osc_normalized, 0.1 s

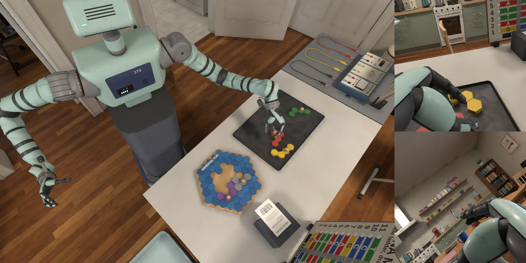R 336 -421 147, 58 80 13, 77 -59 22, 81, tips 13 -10 103, 18 89 104, 3 90 105. L 514 458 91, 29 -52 -81, -88 -47 -1, 15, tips 13 -20 104, 13 -59 106, 5 -36 62. Base. Camera 795 -47 930, -47 22 -85, 48 87 -4

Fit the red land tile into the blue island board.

[0.000, 0.000, 0.000, 0.000, 0.000, 0.000, -1.00, 0.000, 0.000, 0.000, 0.000, 0.000, 0.000, 0.000, 0.000, 0.000, -0.041, 0.089, 0.000, 0.000, -0.006, 0.102, 0.64, 0.000, 0.000, 0.000, 0.000, 0.000, 0.000, 0.000, 0.000, 0.000, 0.000, 0.000, 0.000]
